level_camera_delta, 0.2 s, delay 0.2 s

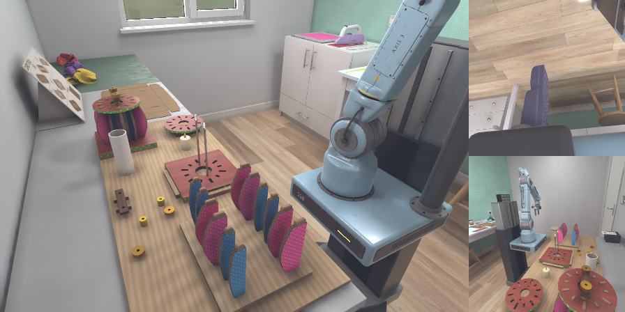R 559 314 381, 0 100 0, -45 0 89, 72. Base. Camera 540, 0 53 85, 100 0 0

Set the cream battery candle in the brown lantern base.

R412500471506494490496
